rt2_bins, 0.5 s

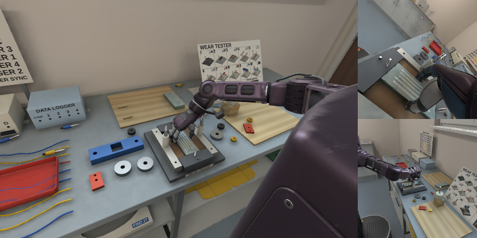R 499 -110 44, 0 0 -100, -4 100 0, 51, tips 13 7 105, 20 70 106, 5 70 105, -8 34 55, -18 33 50. Base. Camera 82 148 514, 69 -39 -61, -44 -90 7

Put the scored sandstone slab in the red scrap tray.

0 128 128 149 128 128 128 151 131 150 119 127 114 125 127 116 123 128 128 125 128 129 125 128 128 128
